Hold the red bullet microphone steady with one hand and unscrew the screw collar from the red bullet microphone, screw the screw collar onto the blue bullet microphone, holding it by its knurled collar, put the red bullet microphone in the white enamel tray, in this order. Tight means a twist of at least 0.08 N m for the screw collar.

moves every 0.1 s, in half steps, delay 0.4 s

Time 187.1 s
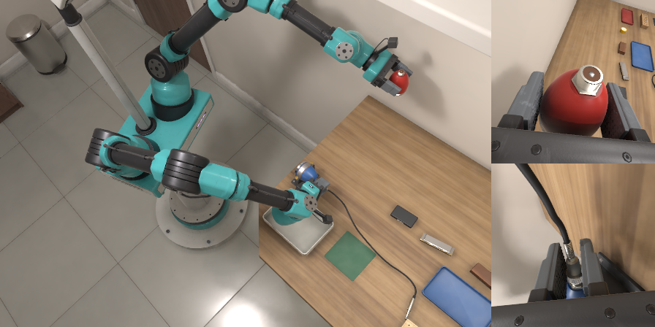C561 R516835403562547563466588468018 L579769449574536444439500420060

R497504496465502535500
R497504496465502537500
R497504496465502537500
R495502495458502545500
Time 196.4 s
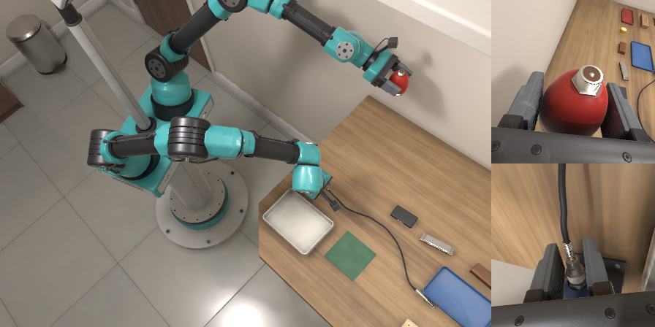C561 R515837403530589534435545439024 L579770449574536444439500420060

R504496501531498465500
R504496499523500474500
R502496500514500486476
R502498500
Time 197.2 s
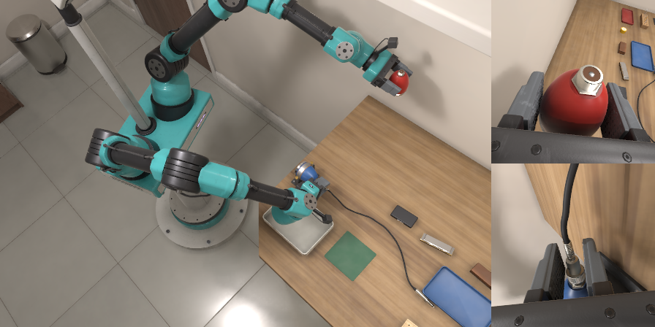C561 R516835403562547563466588468020 L579770449574536444439500420060

R498506500470500533500
R498506500467500535500
R498506498465500535500
R498506498465500537500
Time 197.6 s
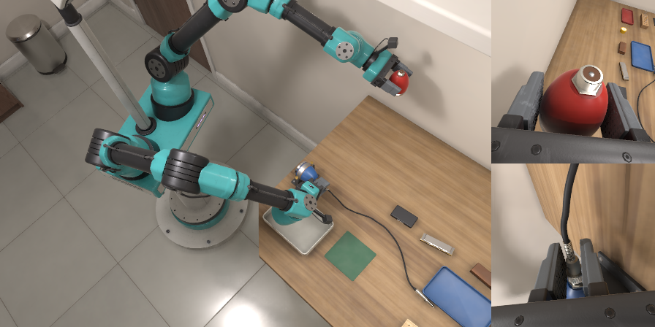C561 R516835403561548563465588467018 L579770449574536444439500420060

R498506498465502537500
R498506498465502535500
R498504498463502538500
R495504497454502547500
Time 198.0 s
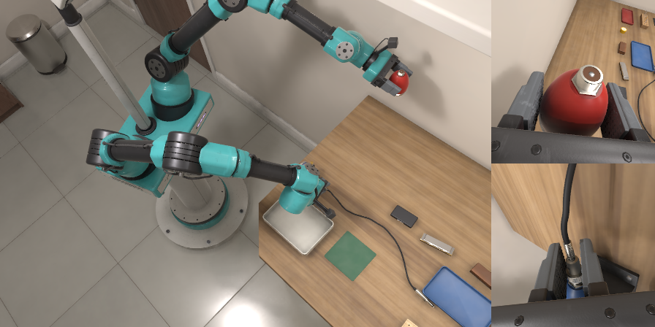C561 R515836403545575548446566448018 L579770449574536444439500420060

R495504495447502554500
R495504495444502557500
R495502495444502557500
R495500495443502555500
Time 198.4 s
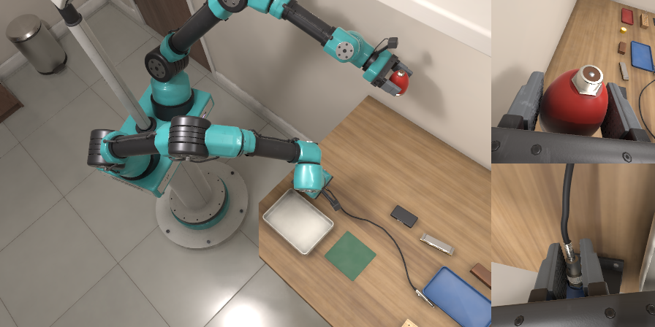C561 R515836402525592529433538436018 L579770448574536444439500420060

R495500495445502553500
R495500497452500547500
R497500496461500538500
R498500498473502524500
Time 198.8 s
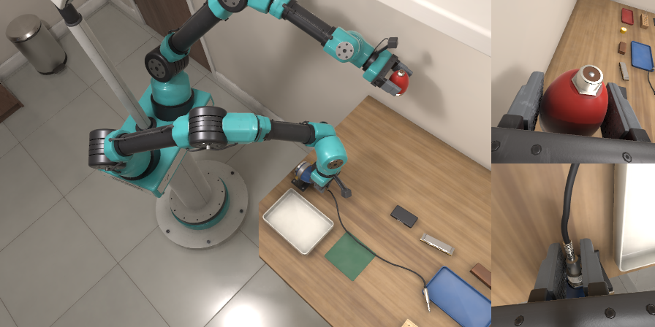C561 R514837401479597486430476433018 L579770449574536444439500420060

R498500498486500512500
R498502500493500505500
hold
R500502500
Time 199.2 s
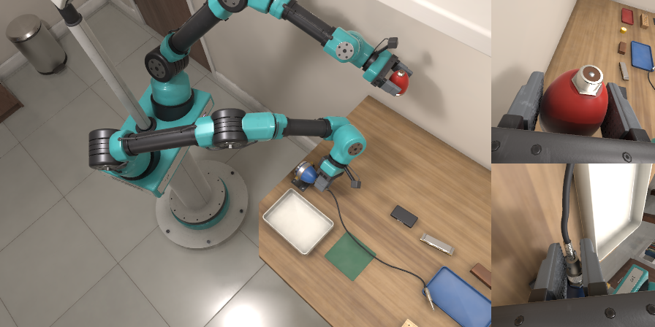C561 R513836400448573456447432449018 L579770449574536444439500420060

hold
hold
R500502500500500500510
R500502500500500500506
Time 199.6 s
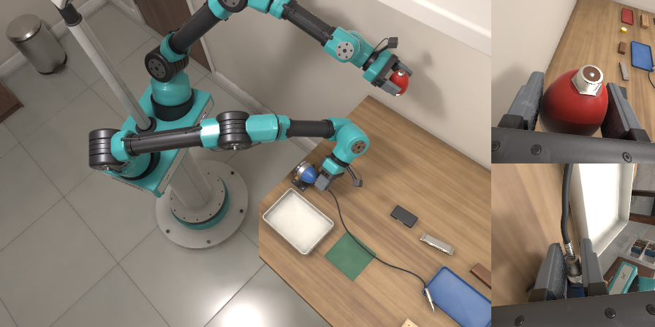C561 R513836400444567452452426454018 L579770449574536444439500420060

hold
hold
hold
hold
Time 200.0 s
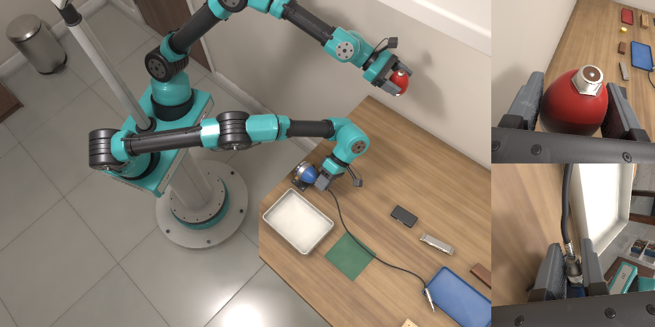C561 R513836400444567452452426453023 L579770449574536444439500420060

hold
hold
R500500500503500495500
R500502502519500479500
R502502502535500463500
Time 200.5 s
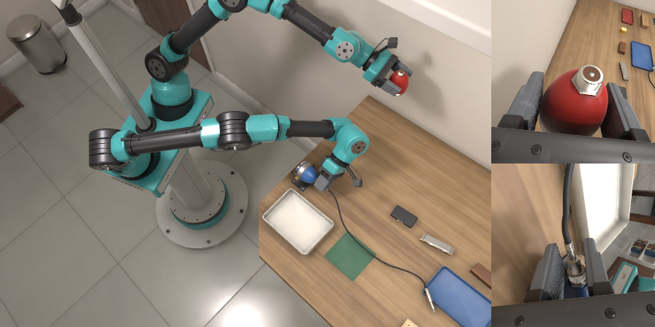C561 R513836400444567452452426454024 L579770449574536444439500420060

R504502501549500448500
R505504505556500441500
R505500505560500439500
R507500507560500439500
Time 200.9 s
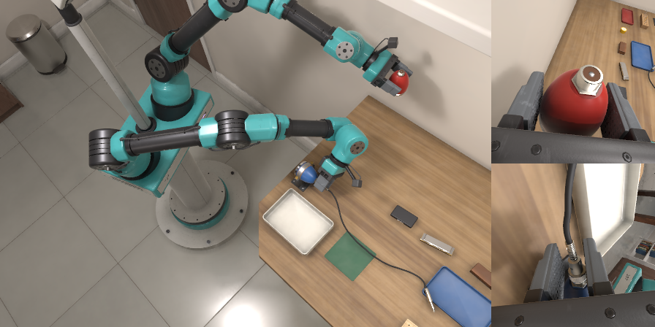C561 R513837401448573456447432449024 L579770449574536444439500420060

R507498505556500441500
R505496503551500448500
R505496503548500453500
R505496503544500455500
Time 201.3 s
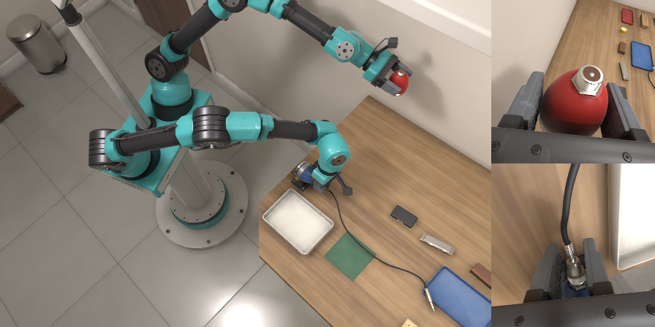C561 R514837402484598490429482432024 L579770449574536444439500420060

R504498501539500460500
R504498501537500464500
R504496501535498465500
R504496501535498463500
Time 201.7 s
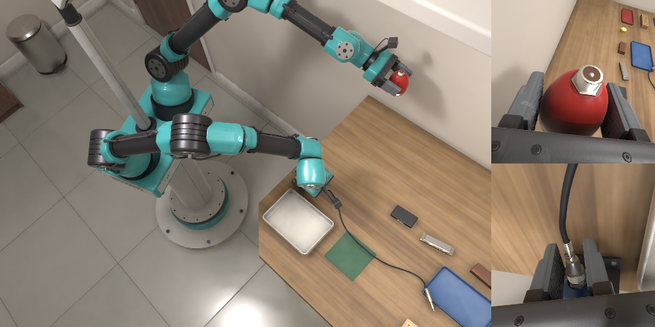C561 R515837403524593528432536436024 L579770449574536444439500420060

R504496501537500462500
R504494501532500467500
R504496499523500476500
R502498500512498486500
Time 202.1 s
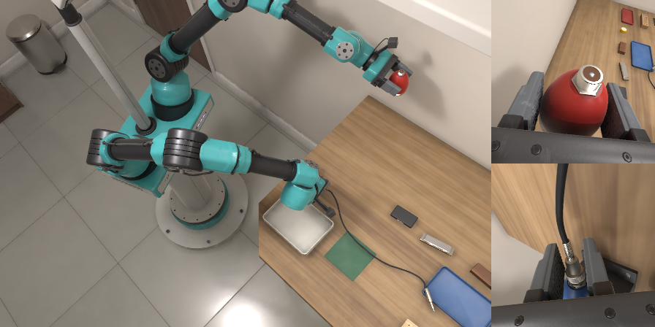C561 R515836403547573550447569450024 L579770449574536444439500420060

hold
hold
R500500500500500500476
hold
